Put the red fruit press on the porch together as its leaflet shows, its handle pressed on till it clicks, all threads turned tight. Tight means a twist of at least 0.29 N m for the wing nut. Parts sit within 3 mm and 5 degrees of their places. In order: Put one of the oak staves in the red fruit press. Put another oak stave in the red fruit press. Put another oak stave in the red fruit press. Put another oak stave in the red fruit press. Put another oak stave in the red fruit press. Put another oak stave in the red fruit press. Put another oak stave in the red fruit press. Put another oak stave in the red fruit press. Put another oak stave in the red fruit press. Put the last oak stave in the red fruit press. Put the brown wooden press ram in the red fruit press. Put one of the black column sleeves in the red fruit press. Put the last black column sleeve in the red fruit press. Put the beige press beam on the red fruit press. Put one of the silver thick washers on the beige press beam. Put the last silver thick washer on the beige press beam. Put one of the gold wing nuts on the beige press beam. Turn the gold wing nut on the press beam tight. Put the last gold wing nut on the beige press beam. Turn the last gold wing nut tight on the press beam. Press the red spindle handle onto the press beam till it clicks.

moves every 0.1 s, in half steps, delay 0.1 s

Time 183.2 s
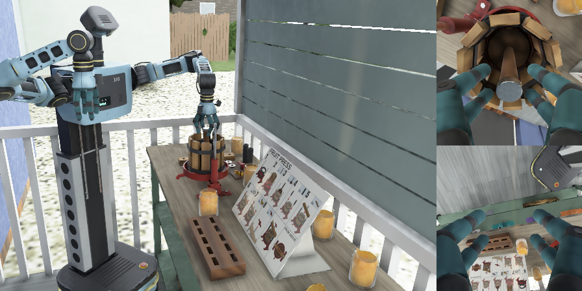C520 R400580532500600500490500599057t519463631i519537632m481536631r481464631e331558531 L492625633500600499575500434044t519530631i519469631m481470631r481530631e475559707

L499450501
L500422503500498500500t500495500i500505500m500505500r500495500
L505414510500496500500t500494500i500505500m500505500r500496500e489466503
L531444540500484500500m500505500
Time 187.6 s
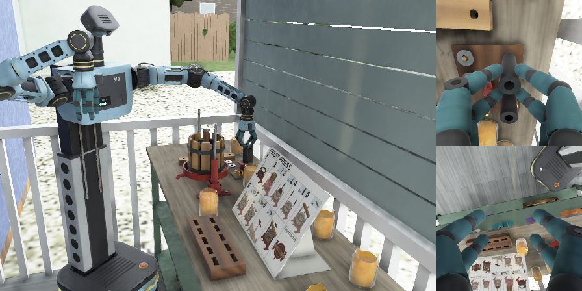C520 R400580532500600500490500599057t519463631i519537632m481536631r481464631e331558531 L542661692500600499595500532012t519514631i519485631m481485631r481516631e474579718

Lt500494500i500506500m500505500
Lt500494500i500506500m500505500r500495500
Lt500495500i500506500m500505500r500495500
Li500506500m500501500r500495500
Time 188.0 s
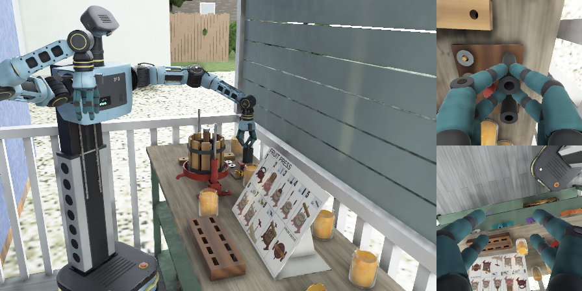C520 R400580533500600500490500599057t519463631i519537632m481536631r481464631e331558531 L542661693500600499595500532000t519507632i519491632m481489631r481511631e474579718

Lt499494497i500508496m500508496r500493497
Lt499489494i500516492m500516492r500485493
L497500500t499485492i500522488m500522489r500480489
Lt500488494i500518490m500516492r500485492
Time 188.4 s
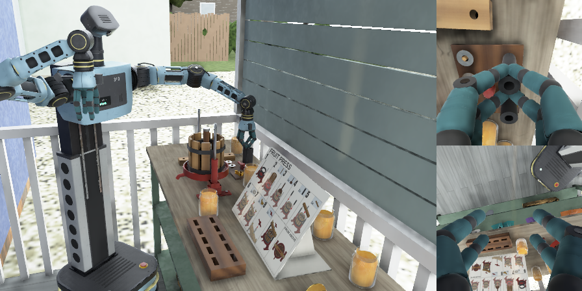C520 R401580533500600500490500599057t519463631i519537632m481536631r481464631e331558531 L542661693500600499595500532000t519502630i519496630m481496629r481504629e474579718

Lt500493497i500512494m500510496r500491496
Lt499493497
Lr500491496
hold
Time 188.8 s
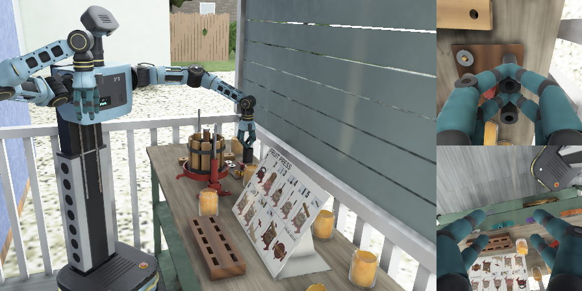C520 R400580533500600500490500599057t519463631i519537632m481536631r481464631e331558531 L542661692500600499595500531000t520502630i519495631m481498629r481504629e474579718

hold
L497500500
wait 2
L497474500
L497446500i500514493m500510495r500489495
L493414499500504500500t499492496i500516492m500511494r500488494
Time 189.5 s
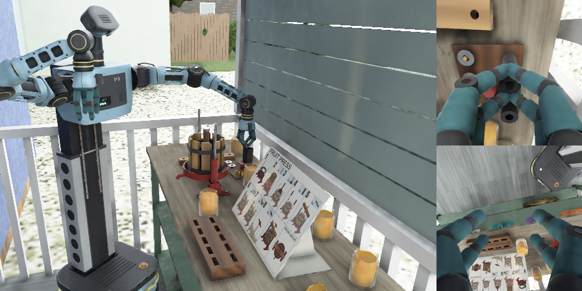C520 R401580532500600500490500599057t519463631i519537632m481536631r481464631e331558531 L542660692500600500595500531000t520502630i519495631m481498629r481504630e474579718

L483394492500508500500t499490495i500518490m500513492r500486492e491454524
L458378477500520500500e480448539
L435370461500532500500t499491495m500513493
L414370449500544500500t499491495m500513493r500485492
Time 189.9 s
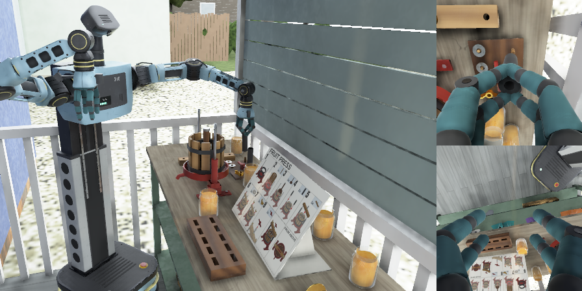C520 R401580533500600500490500599057t519463631i519537632m481536631r481464631e331558531 L536639689501600499598499522000t520501630i519495631m481498629r481505629e470569727

L405372443501552501500t499490494i500519489m500514492
L401376439501558501500r500484492
L401376439500562503500
L399374438500564503500i500520489r500484491
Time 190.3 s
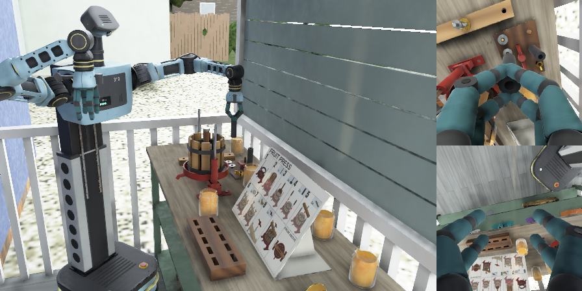C520 R401580533500600500490500599057t519463631i519537632m481536631r481464631e331558531 L520618679502600500599498489000t520501629i519494631m481498629r481505630e465565733

L398374439500564503500e493462496
L398376439501562501500e497456486
L399378441500558503500e499452477
L404382442500552503500e502448469
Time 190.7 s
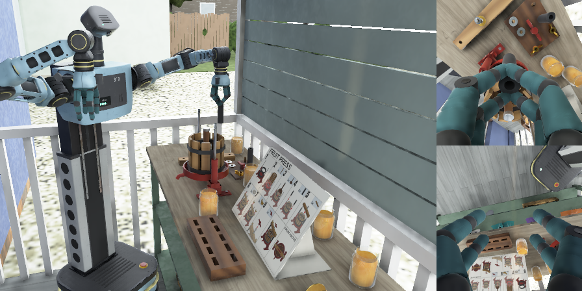C520 R401580533500600500490500599057t519463631i519537632m481536631r481464631e331558531 L505599669502600500590498457000t520501629i519494632m481498629r481505630e464560733

L408388446500544503500
L422406454501534501500
L440428465500522503500
L464456480500512503500
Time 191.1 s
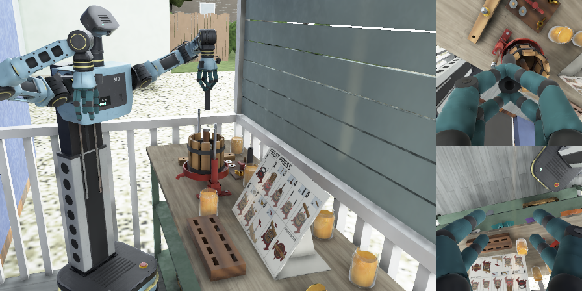C520 R400580532500600500490500599057t519463631i519537632m481536631r481464631e331558531 L490580659502600500576499435000t520501629i519494632m481498629r481505630e464550727

L483478492t498491495
hold
hold
hold
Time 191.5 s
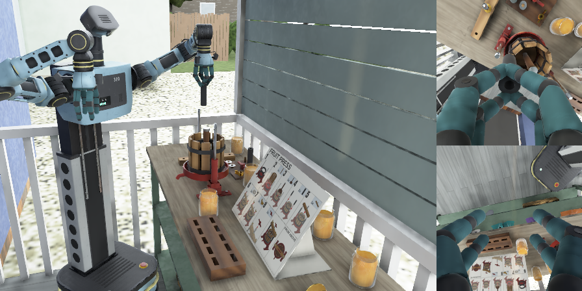C520 R401580532500600500490500599057t519463631i519537632m481536631r481464631e331558531 L488577658500600500575499434000t520501629i519494632m481498629r481505630e464549726

hold
hold
hold
L496498502
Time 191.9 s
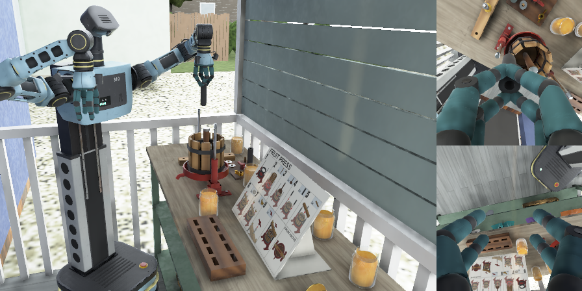C520 R400580532500600500490500599057t519463631i519537632m481536631r481464631e331558531 L488577658500600500575500434000t520501629i519494632m481498629r481505630e464549726

hold
hold
hold
L485498513
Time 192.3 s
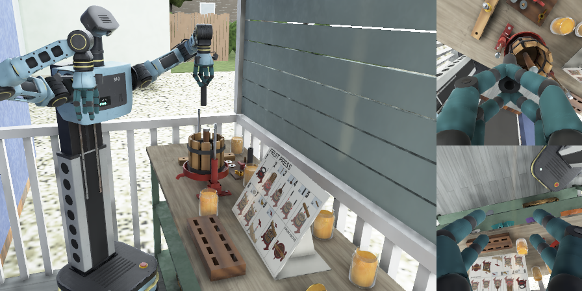C520 R400580532500600500490500599057t519463631i519537632m481536631r481464631e331558531 L488578658500600500575500434000t520501629i519493632m481498629r481505630e464549726

L474504525
L468512531
L474518528
L484514517
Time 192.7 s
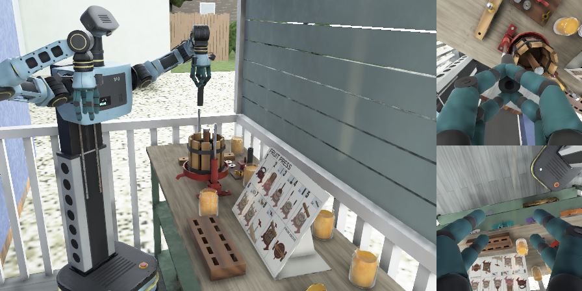C520 R400580532500600500490500599057t519463631i519537632m481536631r481464631e331558531 L484579662501600500575499434000t520501629i519493632m481498629r481505630e463551730

L492508509
hold
hold
hold
